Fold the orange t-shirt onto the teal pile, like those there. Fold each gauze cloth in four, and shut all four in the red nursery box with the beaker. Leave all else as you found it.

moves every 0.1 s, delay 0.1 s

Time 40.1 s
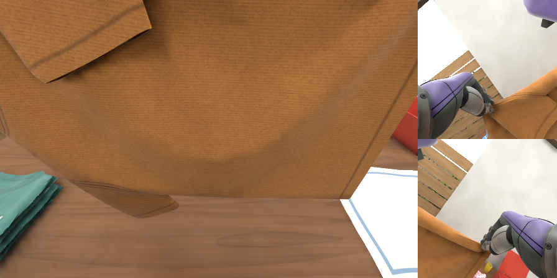C536 R545483294499582557499443582000t516544624i522551626m507552626r488547622e607499260 L457483293499582557501557418000t517461625i522448626m508446627r488453622e395498259 E500535

hold
hold
hold
hold
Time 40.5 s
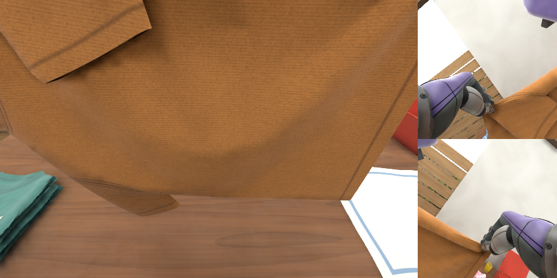C536 R545483294499582557499443582000t516544624i522551626m507552626r488547622e607499260 L457483293499582557501557418000t517461625i522448626m508446627r488453622e395498259 E500535

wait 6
R499501497499499500500 L499501497499501500500
R498502493499498500500 L498502493499502500500e495501494
R497504489498497499500 L496504489498504500500e492503491
R496505485497495499500 L495505486497505501500
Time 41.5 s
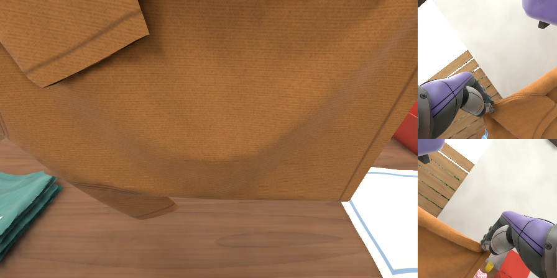C536 R544484292498582557498443582000t516544624i522551626m507552626r488547622e607499260 L456484291500582557499557418000t517461625i522448626m508446627r488453622e394498258 E500535

R495505484496495500500 L494505485496505501500
R495505484496495500500 L494505484496505500500
R495506484497495500500 L494506484497505500500
R495506484497494499500 L494506484497505501500
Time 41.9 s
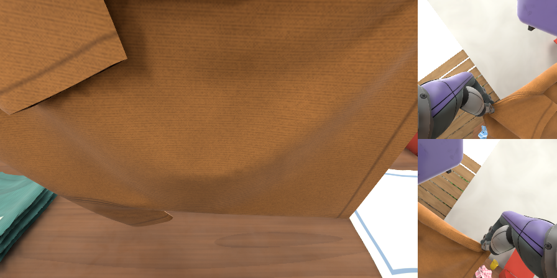C536 R542486285495585552491448585000t516544624i522551626m507552626r488547622e607499259 L454486285504585552493552415000t517461626i522448626m508446627r488453622e391500254 E500535

R495506485496494499500 L495506484496505501500
R495506484496495500500 L495505484496505500500
R495506484496495500500 L494505484496505500500
R495505484496495499500 L494505484496506501500
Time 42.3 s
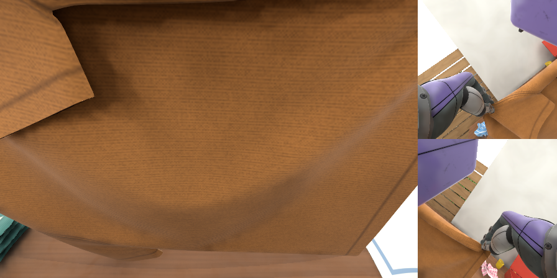C536 R540489279492588547484452586000t516544624i522551626m507552626r488547622e607498258 L452489278507588548486548413000t517461626i522448626m508446627r488453622e388503251 E500535

R495505484496495499500e501497495 L494506484496506501500t504455474
R495505485497495500500 L495506485496505500500
R496505487497495500500 L496504487497504500500
R497503491 L497503491498503500500
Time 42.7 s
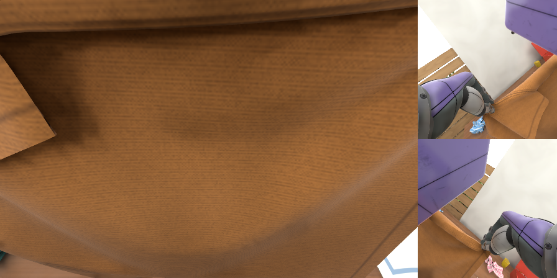C536 R538491273490590543479456587000t516544624i522551626m507552626r488547622e608497257 L450491272510590543480544412000t517461626i522448626m508446627r488453622e385505248 E500535

L498502496
R500500499499499500500
R500500500
hold
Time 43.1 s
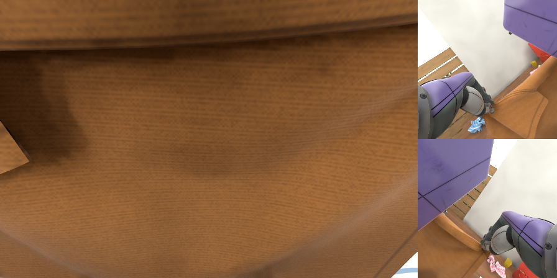C536 R538491270488591541476458587000t516544624i522551626m507552626r488547622e608497257 L450492269511591541478543412000t517461626i522448626m508446627r488453622e384506246 E500535

hold
R500500500
hold
hold
